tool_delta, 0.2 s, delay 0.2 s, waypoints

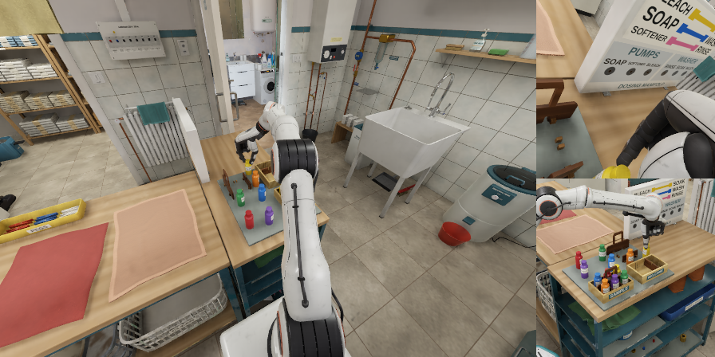R -107 568 805, 0 100 -1, -91 0 41, 8, tips 22 45 176, 23 85 178, 10 64 89, -14 60 80, -31 59 73. Base. Camera 670, 0 65 76, 100 0 0

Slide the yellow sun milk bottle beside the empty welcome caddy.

R500500501500500500504t500499500i499504500m500500500r500500500l501499500 B500500500
